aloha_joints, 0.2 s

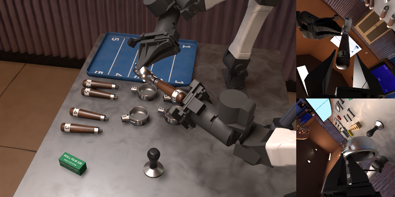R joints 15 -14 119 20 40 -92, 410 -101 233, 31 88 -37, -52 -17 -84, 8. L joints 38 -30 150 -31 79 34, 314 28 231, 65 -76 1, 63 53 -56, 48. Camera 404 690 819, -2 -75 -66, -100 2 0
[0.662, -0.517, 2.612, -0.538, 1.370, 0.600, 0.64, 0.260, -0.237, 2.069, 0.349, 0.697, -1.610, 0.10]

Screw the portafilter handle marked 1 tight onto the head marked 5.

[0.667, -0.527, 2.590, -0.423, 1.451, 1.009, 0.64, 0.260, -0.237, 2.069, 0.349, 0.697, -1.610, 0.00]
